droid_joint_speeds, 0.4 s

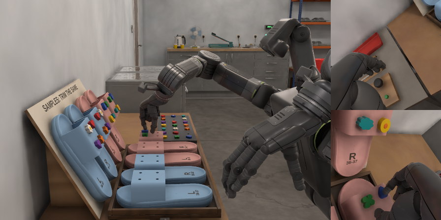R joints 136 35 -106 103 78 -103 116, 569 -205 92, 3 -1 -100, 59 -81 2, 16, tips 15 25 124, 15 68 125, 6 43 74, -10 40 66, -21 39 59. L joints 135 96 -67 123 99 -101 27, 357 420 184, 0 0 -100, -100 0 0, 96, tips 15 12 123, 21 -106 124, 4 -106 125, -13 -107 122, -28 -104 102. Torso joints 106. Base. Camera 530 909 432, -2 -97 -24, -100 2 0

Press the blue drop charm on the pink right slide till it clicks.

[0.08, 0.02, 0.06, -0.04, 0.06, -0.07, -0.09, 0.84, 0.000, 0.000, 0.000, -0.003, -0.002, 0.001, 0.000, 0.000, 0.000, 0.000, 0.000, 0.000, 0.000, 0.000, 0.000, 0.00, 0.01, 0.01, 0.00, 0.01, 0.00, 0.00, 0.00, 0.000, 0.000, 0.000, 0.000, 0.000, 0.000, 0.000, 0.000, 0.000, 0.000, 0.000, 0.000, 0.000, 0.000, 0.000, 0.000, 0.000, 0.000, 0.000]
